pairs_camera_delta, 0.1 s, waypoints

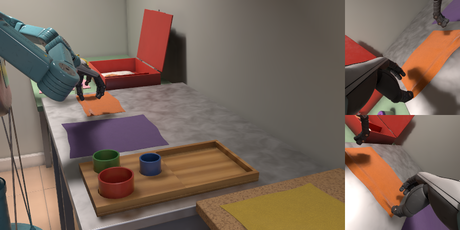R -314 -73 1475, 1 94 34, 85 -19 49, 46, tips 15 16 125, 21 78 126, 4 78 126. L -405 -140 1679, 1 94 34, -97 9 -21, 46, tips 15 -16 124, 21 -78 125, 4 -77 125. Base. Camera 498, 0 -94 -34

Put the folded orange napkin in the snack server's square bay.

R: position x=+5 y=-19 z=+6 rotation rx=+0.0 ry=-7.3 rz=-2.6 thumb thumb_x=+0 thumb_y=-1 thumb_z=+0 index index_x=-1 index_y=+1 index_z=-1 middle middle_x=+0 middle_y=-1 middle_z=+0 | L: position x=+5 y=-12 z=-9 rotation rx=+0.0 ry=+7.3 rz=+2.7 grip=+1 thumb thumb_x=+0 thumb_y=+1 thumb_z=+0 index index_x=+0 index_y=+0 index_z=+0 middle middle_x=+0 middle_y=+0 middle_z=+0 | base forward=+0 left=+0 turn_left=+0.0
